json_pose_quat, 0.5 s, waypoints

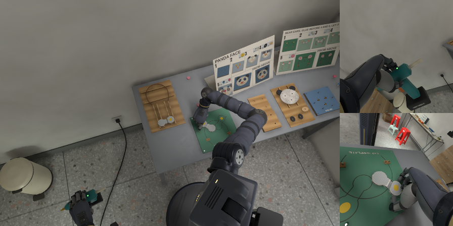R 214 -495 9, -14 2 -99, 12 99 0, 32, tips 15 14 110, 16 80 111, 6 43 72, -10 40 63, -21 39 58. L 578 135 312, 42 -38 -83, -62 55 -56, 35, tips 15 -25 124, 21 -74 126, 4 -75 125, -12 -75 121, -27 -70 109. Base. Camera 197 81 1440, 15 -37 -92, -94 -35 -1
{"right": {"position": [0.214, -0.495, 0.009], "rotation": [0.072, -0.058, -0.996, -0.003], "gripper": 0.032, "thumb": [0.015, 0.014, 0.110], "index": [0.016, 0.080, 0.111], "middle": [0.006, 0.043, 0.072], "ring": [-0.010, 0.040, 0.063], "little": [-0.021, 0.039, 0.058]}, "left": {"position": [0.578, 0.135, 0.312], "rotation": [0.118, -0.389, 0.873, -0.269], "gripper": 0.035, "thumb": [0.015, -0.025, 0.124], "index": [0.021, -0.074, 0.126], "middle": [0.004, -0.075, 0.125], "ring": [-0.012, -0.075, 0.121], "little": [-0.027, -0.070, 0.109]}, "base": [0.000, 0.000, 0.000]}

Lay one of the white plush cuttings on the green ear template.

{"right": {"position": [0.217, -0.494, 0.044], "rotation": [0.073, -0.108, -0.991, -0.011], "gripper": 0.036, "thumb": [0.014, 0.012, 0.111], "index": [0.015, 0.081, 0.112], "middle": [0.006, 0.043, 0.074], "ring": [-0.010, 0.040, 0.066], "little": [-0.021, 0.039, 0.059]}, "left": {"position": [0.578, 0.135, 0.313], "rotation": [0.119, -0.389, 0.873, -0.269], "gripper": 0.021, "thumb": [0.017, -0.066, 0.106], "index": [0.020, -0.049, 0.119], "middle": [0.005, -0.064, 0.122], "ring": [-0.012, -0.070, 0.120], "little": [-0.027, -0.069, 0.109]}}
